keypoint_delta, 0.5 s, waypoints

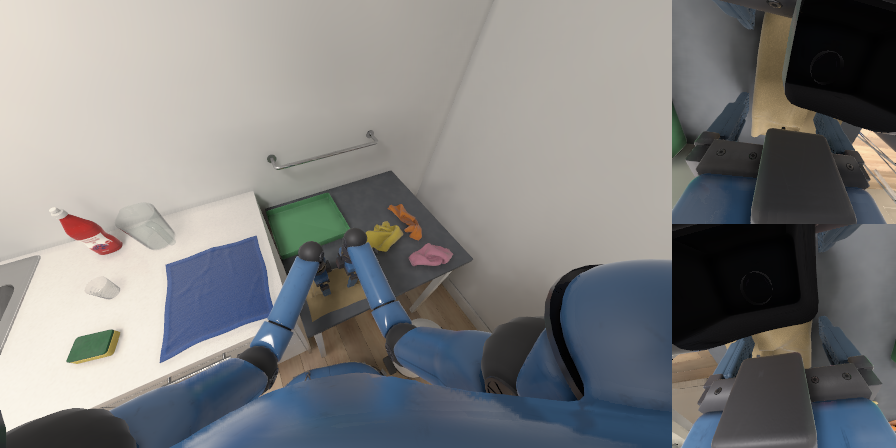R 38 819 393, -10 99 -4, -37 0 93, 94. L -53 819 359, 10 99 3, 38 -1 -93, 94. Base. Head -10 52. Camera 1635, 0 79 61, 100 0 0

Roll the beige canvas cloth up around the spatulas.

R500519499500501501500500501 L500519500500500500500499500 B500500500
